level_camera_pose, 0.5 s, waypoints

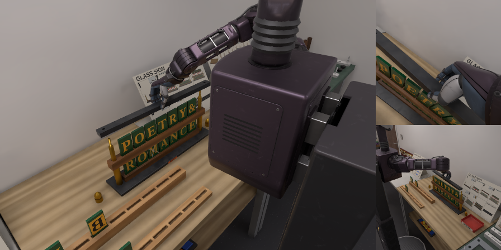R -112 476 807, -12 98 -17, -79 1 62, 23, tips 16 19 104, 17 55 105, 2 53 105, -10 51 102, -23 49 91. Base. Camera 729, -1 58 82, 100 1 0
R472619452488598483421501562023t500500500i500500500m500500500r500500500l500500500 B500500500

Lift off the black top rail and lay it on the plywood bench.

R472619452488598483421501562008t503549469i499470485m503486492r501493498l500499500
